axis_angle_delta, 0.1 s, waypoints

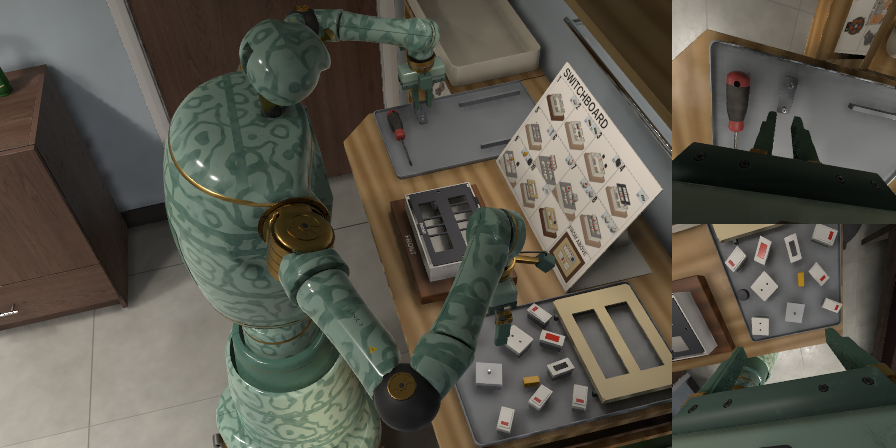R 384 -337 197, 0 0 -100, 0 -100 0, 110. L 484 411 67, 1 0 -100, 100 -1 1, 21. Base. Camera 85 -1005 1242, 6 67 -74, 97 -21 -11

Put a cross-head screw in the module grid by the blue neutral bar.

right position: 0.0 -0.1 -0.1
left position: 0.0 0.0 -0.2; rotation: -0.60 -0.78 0.14 0.1
base: 0.0 0.0 0.0
